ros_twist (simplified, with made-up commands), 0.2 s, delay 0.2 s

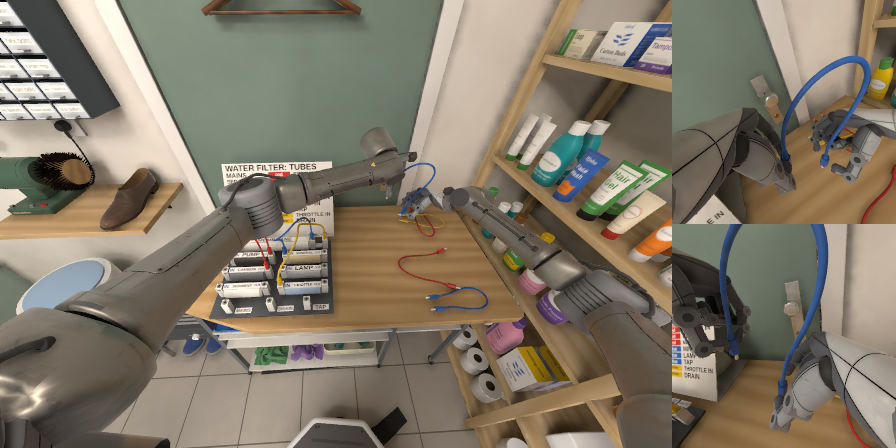R 786 -206 1007, -4 72 -69, 100 8 3, 20, tips 16 25 122, 17 76 124, 7 47 80, -11 43 71. L 786 -141 1081, -9 -23 -97, -99 8 7, 0, tips 18 -39 122, 20 -63 123, 7 -48 68, -11 -46 60. Base. Head 3 43. Camera 140 2 1535, 72 5 -69, 6 -100 0

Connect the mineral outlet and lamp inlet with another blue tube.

right_twist: {linear: {x: 0.000, y: 0.000, z: 0.000}, angular: {x: 0.00, y: 0.00, z: 0.00}}
right_gripper: {position: 0.016}
right_thumb: {thumb_x: 0.006, thumb_y: 0.024, thumb_z: -0.001}
right_index: {index_x: 0.007, index_y: -0.027, index_z: 0.000}
right_middle: {middle_x: 0.000, middle_y: 0.000, middle_z: 0.000}
right_ring: {ring_x: 0.000, ring_y: 0.000, ring_z: 0.000}
left_twist: {linear: {x: 0.000, y: 0.000, z: 0.000}, angular: {x: 0.00, y: 0.00, z: 0.00}}
left_gripper: {position: 0.000}
left_thumb: {thumb_x: 0.005, thumb_y: 0.000, thumb_z: 0.000}
left_index: {index_x: 0.000, index_y: 0.000, index_z: 0.000}
left_middle: {middle_x: 0.000, middle_y: 0.000, middle_z: 0.000}
left_ring: {ring_x: 0.000, ring_y: 0.000, ring_z: 0.000}
cmd_vel: {linear: {x: 0.000, y: 0.000}, angular: {z: 0.00}}
head: {pan: 0.00, tilt: 0.00}
